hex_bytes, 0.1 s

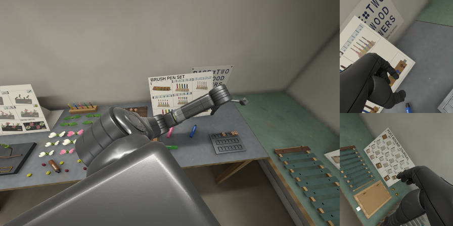R 604 191 -173, 0 100 0, 84 0 55, 96, tips 15 -12 123, 21 106 124, 4 106 125, -13 107 122, -28 104 102. L 239 505 466, 0 100 1, -25 1 -97, 15, tips 15 -25 124, 15 -68 125, 6 -43 74, -10 -40 66, -21 -39 60. Base. Head 57 48. Camera 671, 0 75 66, 100 0 0

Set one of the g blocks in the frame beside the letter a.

8008008008008008000008008008008008008008008008008008008008008008006928048048027F686CD76800800800800800800800800800800800800800800800800800800800800
